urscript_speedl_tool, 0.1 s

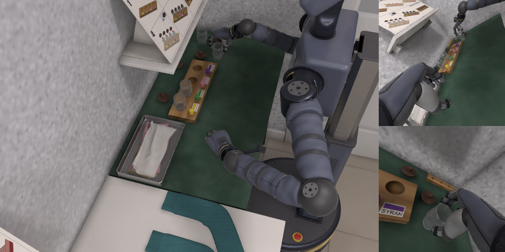R 74 1311 1486, -14 98 10, -80 -17 58, 45, tips 15 16 124, 24 76 125, 6 76 125, -10 41 58, -21 40 52. L 54 1216 848, -11 94 33, 29 35 -89, 40, tips 15 -19 124, 21 -74 125, 4 -74 126, -13 -75 122, -28 -77 110. Base. Camera 1372, -4 79 61, 100 5 0

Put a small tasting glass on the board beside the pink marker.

speedl(in_tool([0.000, 0.005, -0.030, 0.00, 0.00, 0.00]), a=5) # right
rq_move(174) # right
set_thumb([0.000, 0.000, 0.000]) # right
set_index([0.000, 0.000, 0.000]) # right
set_middle([0.000, 0.000, 0.000]) # right
set_ring([0.001, 0.006, -0.013]) # right
set_little([-0.004, 0.010, -0.008]) # right
speedl(in_tool([0.000, 0.000, 0.000, 0.00, 0.00, 0.00]), a=5) # left
rq_move(149) # left
set_thumb([0.000, 0.000, 0.000]) # left
set_index([0.000, 0.000, 0.000]) # left
set_middle([0.000, 0.000, 0.000]) # left
set_ring([0.000, 0.000, 0.000]) # left
set_little([0.000, 0.000, 0.000]) # left
set_base([0.000, 0.000, 0.00])
